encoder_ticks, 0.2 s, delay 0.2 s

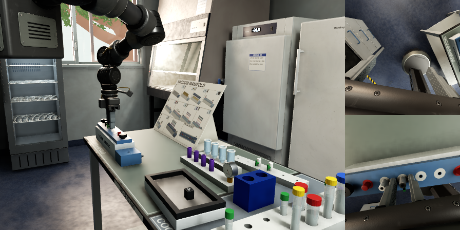R joints 80 10 -112 86 -66 -8 28, 501 -96 93, 0 0 -100, -67 -74 0, 26. L joints -34 145 30 103 -60 37 145, 503 384 452, 0 0 -100, 0 -100 0, 110. Torso joints 864. Base. Camera -502 -669 362, 94 28 -20, 29 -96 0
2963,2167,779,3024,1297,1961,2365,26,1659,3697,2385,3225,1369,2467,3692,110,864,0,0,2048

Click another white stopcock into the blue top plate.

3012,2224,805,3119,1257,1973,2395,26,1660,3698,2386,3227,1369,2467,3695,110,864,0,0,2048
